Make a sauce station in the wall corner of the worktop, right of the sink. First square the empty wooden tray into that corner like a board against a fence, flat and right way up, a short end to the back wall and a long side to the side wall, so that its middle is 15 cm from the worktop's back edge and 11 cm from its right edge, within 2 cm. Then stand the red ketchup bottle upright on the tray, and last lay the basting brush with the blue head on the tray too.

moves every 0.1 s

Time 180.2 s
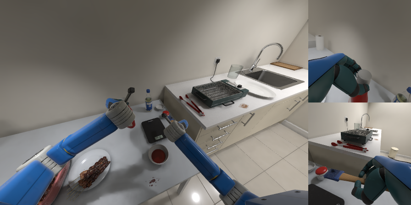C539 R533632355478582552592500540004t518534606i518561608m506545564e573627266 L457587356522557579596500474032t515477624i521429626m504431625e404599286 E497538

R488449474500483500500m500500499e511494506
R488450474500484500500e508493509
R490458477500486500500e505494510
R492467482500489500500e502494510
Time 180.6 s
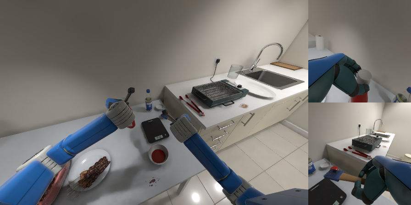C539 R527614345467582546581500558004t518534606i518561608m506545563e577625269 L457587357522557579596500474032t515477624i521429626m504431625e404599286 E497538

R496481489500494500500i501495497
R499491495t500503498i501497498
Rt500503499m500500501
R500498499m500500502
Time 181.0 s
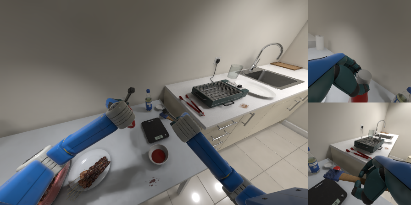C539 R527610344466582545579500561004t518533606i519561608m506545563e577624270 L457587357522557579596500474032t515477624i521429626m504431625e404599286 E497538

Ri500498499
Ri500497499 B500498500
Rt500504498 B499493499
Rt500505498i501496498 B498484498
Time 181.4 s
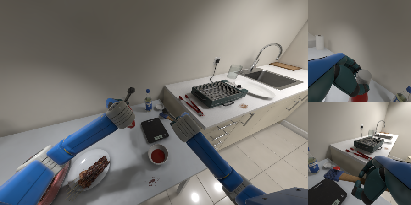C539 R527610344466583545579499561004t518534606i518561608m506545565e578624270 L458587356522557579596500474032t515477624i521429626m504431625e405599286 E497538

Rm500500499 B497474496
Rm500500498 B496465495
B495457494
B494450493
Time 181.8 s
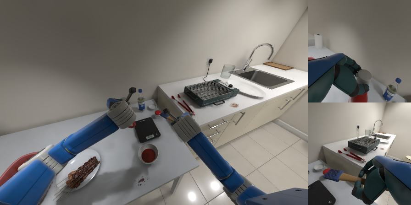C539 R528610344466582545579499561004t518534607i519561608m506545563e580624270 L459587357522557579596500474032t515477624i521429626m504431625e407599286 E497538

B493444492
Rt500503498i500497499 B492440492
Rm500500501 B492437491
Rm500499502 B491434490
